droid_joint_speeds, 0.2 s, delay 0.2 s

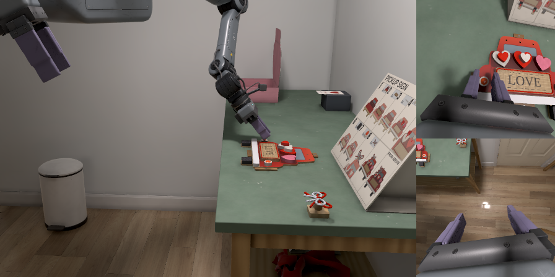R joints 44 111 -45 133 -54 16 -99, 353 -401 361, 32 30 -90, 70 -71 1, 94. L joints 23 77 -97 117 32 -53 -87, 311 428 42, 56 28 -78, 45 -89 0, 29. Torso joints 689. Camera 953 -817 456, -55 78 -30, 82 58 0

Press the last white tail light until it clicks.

[0.00, 0.00, 0.00, 0.00, 0.00, 0.00, 0.00, 0.00, 0.00, 0.00, 0.00, 0.00, 0.00, 0.00, 0.00, 0.83, 0.000]
